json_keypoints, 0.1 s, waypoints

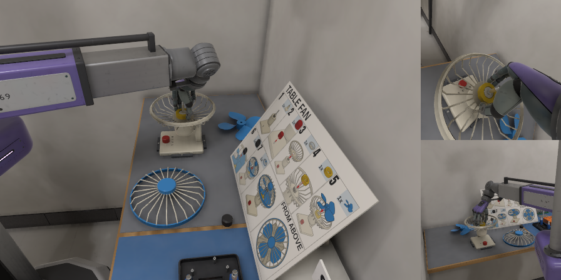R 437 483 133, 1 0 -100, -74 67 -1, 50, tips 15 15 122, 24 80 123, 7 80 123, -9 32 78, -18 32 70. Camera 718 -220 596, -21 77 -61, 96 27 1
{"arm": {"points": [435.7, 482.5, 252.6, 463.1, 459.1, 132.9, 410.9, 506.4, 132.4], "thumb": [15.1, 14.9, 121.7], "index": [23.8, 80.4, 123.0], "middle": [6.7, 80.3, 123.2], "ring": [-8.6, 31.5, 78.2], "little": [-18.1, 32.0, 69.8]}}

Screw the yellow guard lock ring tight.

{"arm": {"points": [437.3, 483.2, 253.2, 472.3, 480.1, 133.2, 402.2, 486.9, 133.2], "thumb": [14.9, 14.6, 121.7], "index": [23.8, 80.1, 123.0], "middle": [6.6, 80.8, 123.1], "ring": [-9.2, 30.9, 77.7], "little": [-17.9, 32.1, 70.8]}}
